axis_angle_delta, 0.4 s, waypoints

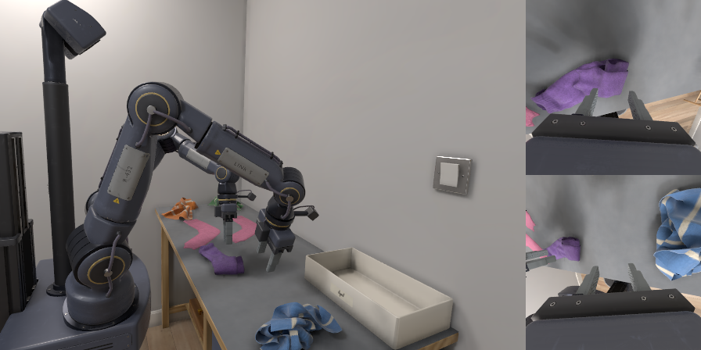R 437 -256 911, 0 42 -91, 0 -91 -42, 53. L 433 19 864, -5 -23 -97, -20 -95 23, 55. Base. Camera 94 -906 1231, 44 89 -14, 90 -44 4

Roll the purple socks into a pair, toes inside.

right position: 0.0 0.0 0.0; rotation: 1.00 0.06 0.06 0.1
left position: -1.0 -2.7 -0.7; rotation: 0.98 -0.21 0.01 23.5
base: 0.0 0.0 0.0
